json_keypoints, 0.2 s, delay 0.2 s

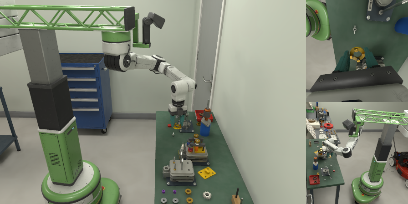R 649 40 124, 0 0 -100, 92 39 0, 45. Base. Camera 694 -1088 807, -15 89 -44, 99 17 0
{"arm": {"points": [648.7, 40.0, 244.2, 619.0, 27.3, 124.2, 678.7, 52.3, 124.2]}, "base": [0.0, 0.0, 0.000]}

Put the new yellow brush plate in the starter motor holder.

{"arm": {"points": [673.9, 124.0, 288.9, 647.9, 116.0, 168.9, 699.9, 132.9, 169.0]}, "base": [0.0, 0.1, 0.000]}
